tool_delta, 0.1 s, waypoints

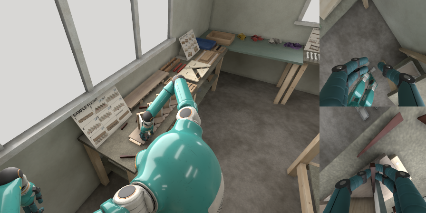R -106 1025 838, -11 99 8, -91 -7 -40, 3, tips 0 -10 144, 12 11 146, -12 10 146. L -532 827 306, 0 100 -1, -31 1 95, 21, tips 0 20 146, 12 -19 147, -12 -18 146. Base. Camera 1064, 0 65 76, 100 1 0

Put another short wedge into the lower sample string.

R500500502500500500504t500497500i500503500m500503500 L500501500500500500501t500500500i500500500m500501499 B500500500
